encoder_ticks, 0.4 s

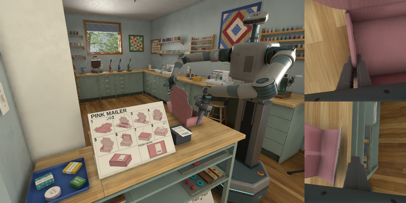R joints 83 67 -119 103 -85 31 35, 559 -364 49, 24 40 -88, -7 -90 -43, 0. L joints 68 20 -98 102 -125 70 85, 564 -6 26, 20 -15 -97, -7 -99 14, 8. Torso joints 817. Base. Camera 1345 822 544, -41 -86 -30, -90 44 -1
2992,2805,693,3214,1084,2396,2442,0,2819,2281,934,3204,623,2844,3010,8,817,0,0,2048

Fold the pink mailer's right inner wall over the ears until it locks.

2923,2759,715,3193,1119,2321,2423,0,2819,2282,934,3206,622,2844,3011,0,817,0,0,2048
